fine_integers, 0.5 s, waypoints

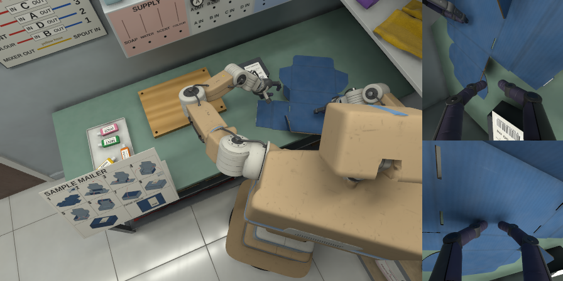R 487 -33 22, 20 29 -93, -42 89 19, 18, tips 0 -17 145, 0 18 147. L 501 200 82, 41 -50 -77, -48 60 -64, 20, tips 0 18 146, 0 -19 147. Base. Camera -218 246 1173, 35 14 -93, 27 -96 -4
48741,-3333,2181,-5837,27987,3655,1794,0,-1700,14517,0,1754,14663,50118,19952,8242,-9084,25980,-9434,1995,0,1801,14595,0,-1854,14692,0,0,0

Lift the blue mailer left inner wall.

48425,-3416,1230,-5830,28096,3762,3142,0,-3063,14927,0,1788,14674,41354,26563,4100,-9072,26048,-9466,2065,0,1905,14595,0,-1823,14682,10,-10,1
